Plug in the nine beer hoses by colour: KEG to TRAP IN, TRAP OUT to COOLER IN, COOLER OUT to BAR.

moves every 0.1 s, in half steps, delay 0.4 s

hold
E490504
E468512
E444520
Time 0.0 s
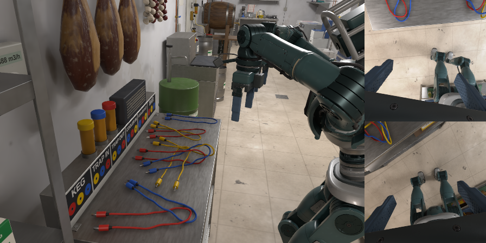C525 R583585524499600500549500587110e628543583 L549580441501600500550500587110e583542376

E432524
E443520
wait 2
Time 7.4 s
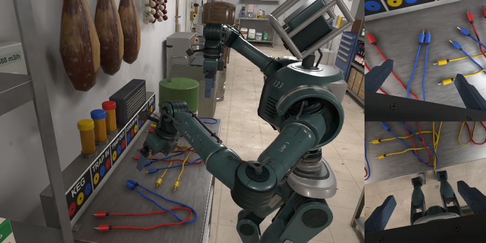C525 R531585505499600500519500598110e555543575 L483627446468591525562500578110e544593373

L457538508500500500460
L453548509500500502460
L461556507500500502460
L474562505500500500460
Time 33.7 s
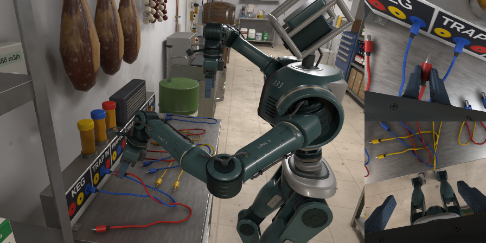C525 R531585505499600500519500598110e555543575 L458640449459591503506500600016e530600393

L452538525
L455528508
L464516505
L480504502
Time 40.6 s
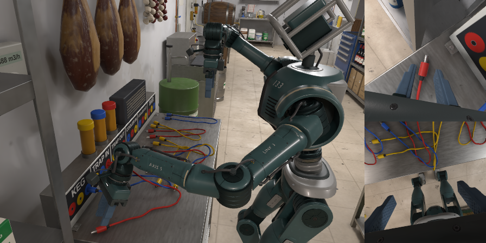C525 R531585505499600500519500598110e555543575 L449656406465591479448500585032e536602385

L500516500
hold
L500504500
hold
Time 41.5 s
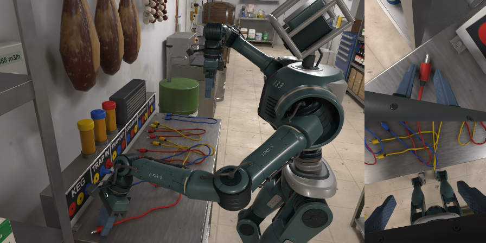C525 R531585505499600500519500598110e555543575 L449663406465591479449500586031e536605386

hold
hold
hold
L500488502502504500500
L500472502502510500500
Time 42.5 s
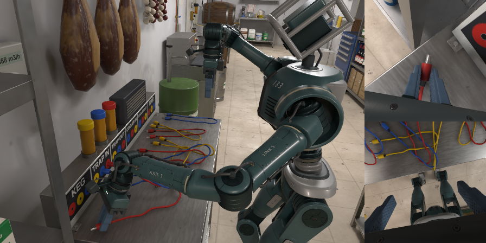C525 R531585505499600500519500598110e555543575 L449658406464591482455500589016e537603384

L501484504500536498500
L498486502500536500500
L498488502500536500500e508488488
L495490505500536500500e503488493
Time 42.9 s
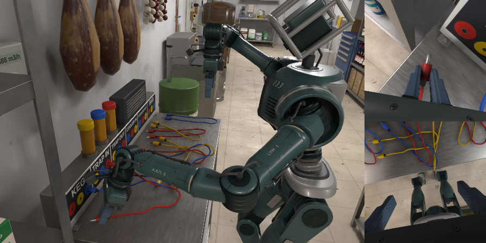C525 R531585505499600500519500598110e555543575 L449653407461592491478500598016e540601380

L487490507500534500500
L471496509500526500500
L455498510500516500500
L453502511
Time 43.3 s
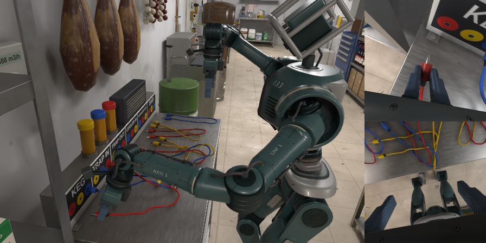C525 R531585505499600500519500598110e555543575 L449650407460591502505500600016e541599378

L463504509
L480502504
hold
L500500500
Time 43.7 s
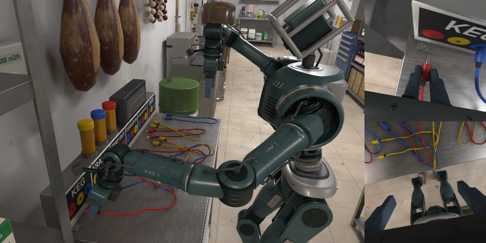C525 R531585505499600500519500598110e555543575 L441650409461592508518499598016e535599385

hold
hold
hold
L492500500
L486498499
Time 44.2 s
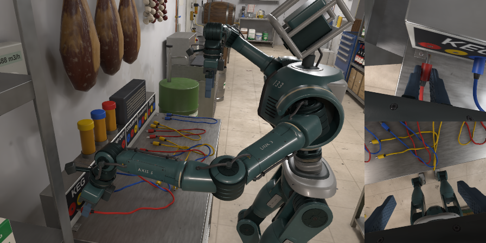C525 R531585505499600500519500598110e555543575 L438650410461592507518500598016e533599387

L484498501
L486500503
L488500502
L490498500
L490498502
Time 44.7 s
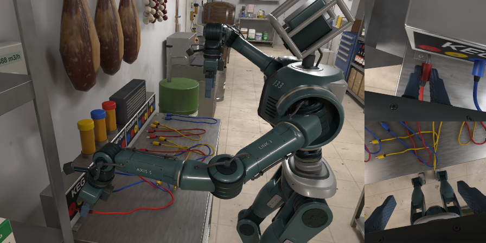C525 R531585505499600500519500598110e555543575 L436650410461592508518500598016e531598390

L490500502
hold
hold
hold
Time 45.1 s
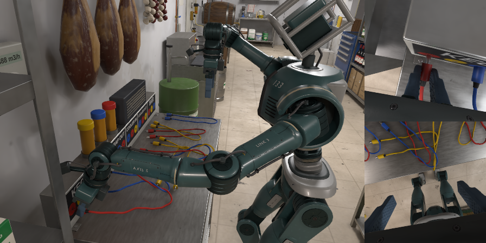C525 R531585505499600500519500598110e555543575 L434651410461592508518500598016e529598393

L488500502
L480500504
L474500505501500504500
L474502503501500506500
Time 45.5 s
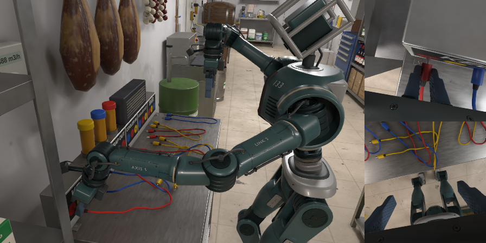C525 R531585505499600500519500598110e555543575 L434651410461592507518500598016e529598394

L472502503
L468502504500500508500
L466502504
L470502504
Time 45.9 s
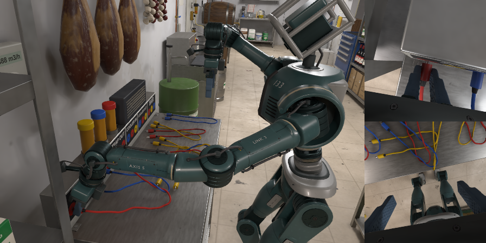C525 R532585505499600500519500598110e555543575 L432651411462592508519499598016e527597397

L472500503
hold
L480500502
L490500500501498504500
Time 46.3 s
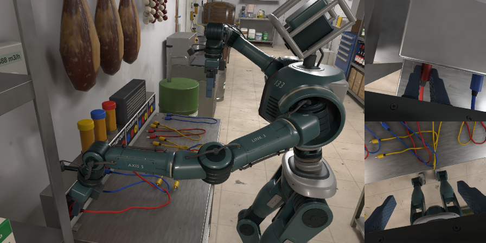C525 R532585505499600500519500598110e555543575 L431651411462592508519500598016e526597400

L496500501
L500498500500500502500
L500498500
hold
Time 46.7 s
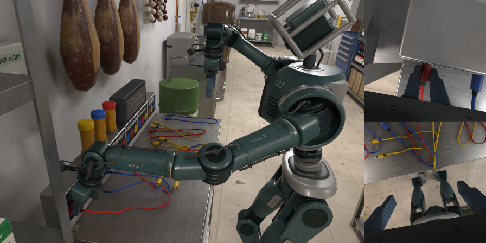C525 R531585505499600500519500598110e555543575 L431651411462592508519500598016e526597398

hold
hold
R503502495498502498500 L502498500
R506506487493506495500
R510508478488510492500
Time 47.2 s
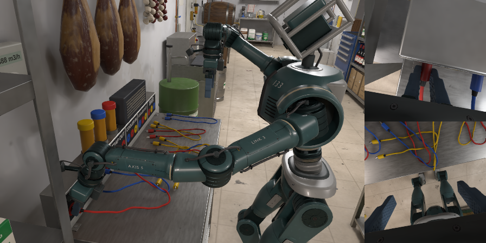C525 R531585505499600500519500598110e555543575 L431651411461592508519500598016e527597397

R513510469484514489500e496508501
R517510460479518486500e494512503
R519510452474524480500e493516503
R524508443471530475500e491522504
R525504436468534469500e491524504
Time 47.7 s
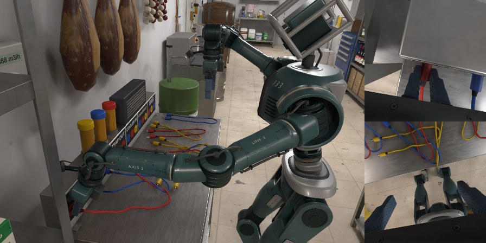C525 R532586501504600493524506597110e554544575 L431651411461592508519500598016e527597397

R526496430467540464500e491526506
R525488426465546456500e489530504
R520480423464550448500e489534506
R514470422464554440500
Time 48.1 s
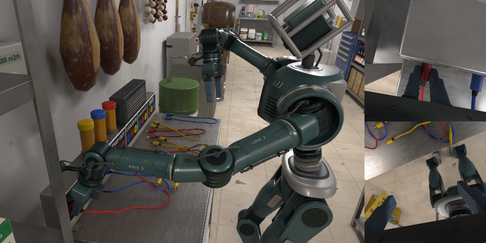C525 R536589490516595472545518587110e552548575 L431651411461592508519500598016e527597397

R502460424465558431500
R491452428467560423500e489544504
R474448436467560413500e491542504
R455448443470562404500e493542505
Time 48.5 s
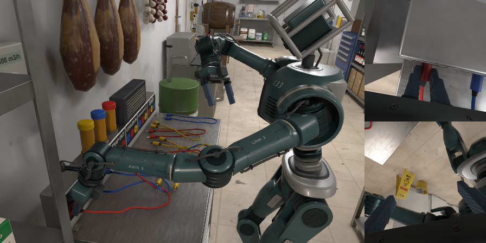C525 R540586475529578445574518565110e550553576 L431651411461592508519500598016e527597397

R435454455471562398500e493548503
R419464468471562391500e495554507
R401480484472560383500
R388500499471558379500
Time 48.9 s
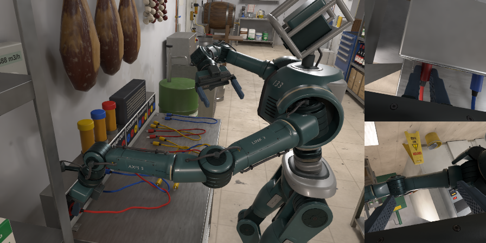C525 R537575458530536412593471520110e547564576 L431651411461592508519500598016e527597397

R380524512471558377500
R382548524471558379500
R389564535472558383500
R398574544471558391500e502534500
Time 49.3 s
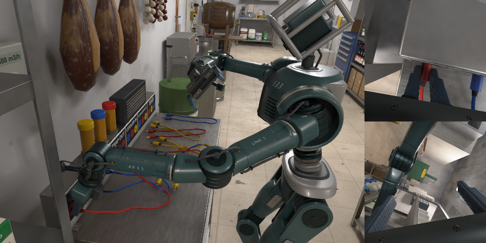C525 R521569452505503400554416500110e546573577 L431651411461592508519500598016e527598397

R414578551473560399500
R429580556476560407500
R448582559480558414500e499514494
R463582564481558422500e499508496
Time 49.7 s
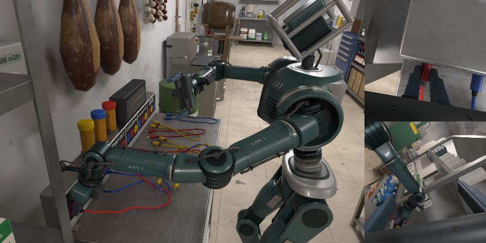C525 R495578457460497408469407517110e546584577 L431651411461592508519500598016e527598397

R480582567485558430500e499508496
R494578568487558433500e499508496
R507570570491558439500e497500493
R515560570494556444500e497496494
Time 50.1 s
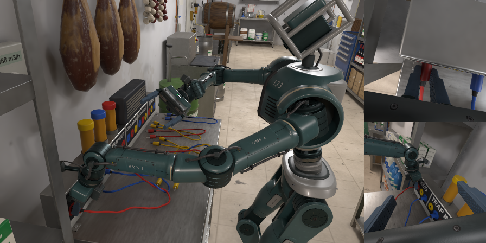C525 R478598471428526436432458560110e546589576 L431651411461592508519500598016e527597397

R521550569495554452500e500500500
R527542566498552458500e500500500
R534534561501548461500e500500500
R535526557502544465500e500498502
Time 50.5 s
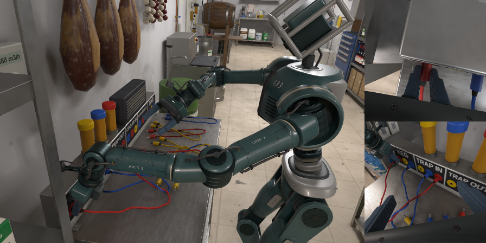C525 R478615486426557464454495589110e546590575 L431651411461592508519500598016e527597397

R536522552503540471500
R535516546503534475500
R533510536504528479500
R528508531505524483500
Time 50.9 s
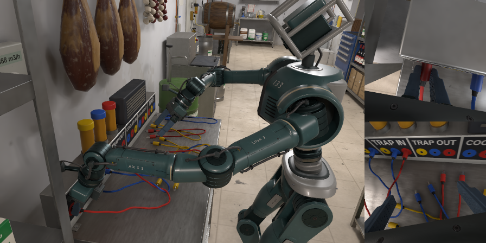C525 R483623499437576486486507599110e546590575 L431651411461592508519500598016e527597397

R523504526505520485500
R520502521504516489500
R515502514503512493500
R507502507
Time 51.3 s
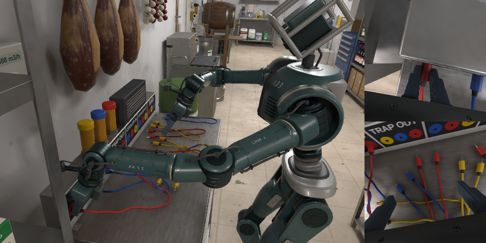C525 R491627509452588502514505599110e546590576 L431651411461592508519500598016e527597397

R502500502502502498500
hold
hold
hold
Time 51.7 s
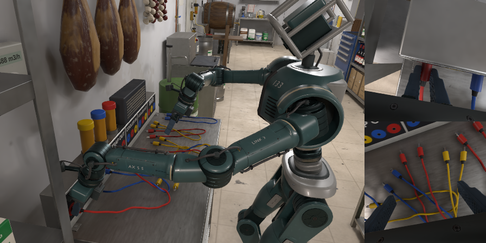C525 R495627513460591511527501596110e546589575 L431651411461592508519500598016e527597397

hold
R502498500
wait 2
R502500502
hold
R502500500
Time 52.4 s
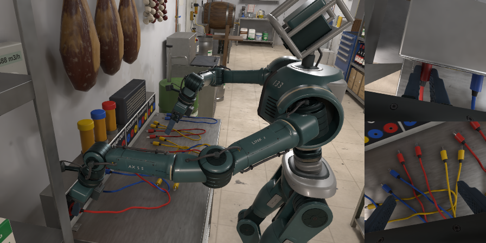C525 R495627513461591512528500596110e546589575 L431651411461592508519500598016e527597397

L502498500500500500516
hold
hold
hold
R496500501500500500460 L502498500
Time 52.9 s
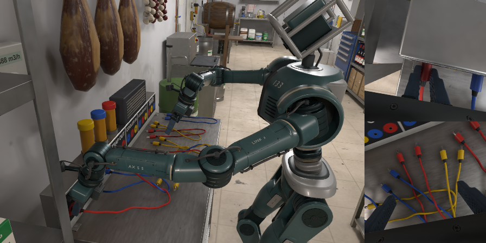C525 R495627514461591512528500596110e546589575 L431651411461592508519500598016e527597397

R478506504500500500460 L508482499
R457510508500500500460 L516462497
R435518510 L533444494
R419524513 L557438489500500498500e536482434
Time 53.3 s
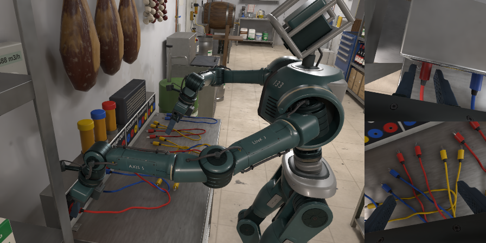C525 R495627514461591512528500596110e546589575 L431650411461592508519500598032e527597396

R413530514498500502500 L583452488499500494500e551482423
R413534514498500502460 L600472491499500492500e561488423
R423546512498498502460 L611486493498500490500e566490429
R439556509500498502460 L611490493498500490500
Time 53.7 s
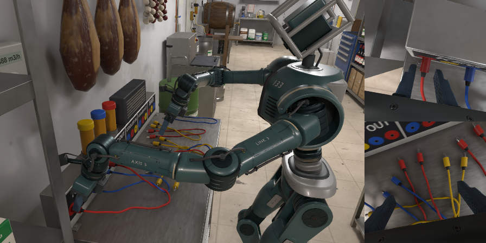C525 R485630516462592512528499596108e545590571 L436641410461592508519500598032e532595386

R461558507500500502460 L613494493500500488500
R482548503500500502464 L613496493500500488500
R494528501 L613496495498500488500
L613496495498500488500
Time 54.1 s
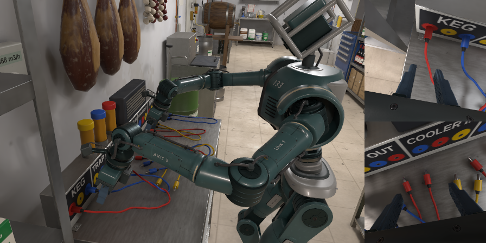C525 R467639519461592511527500596072e542593564 L458634408465593506519501598032e546592371

L613496495500500488500
L613496495500500488500
L611496495500500488500
L611498495500500488500
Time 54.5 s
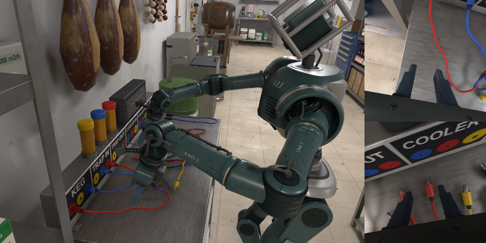C525 R464648519461591511527500596041e543596561 L478632407471595505519501598032e557588363

L609498494500500488500
L603498495498500490500
L585498496499500492500e564466496
L563498498500498492500e550480497
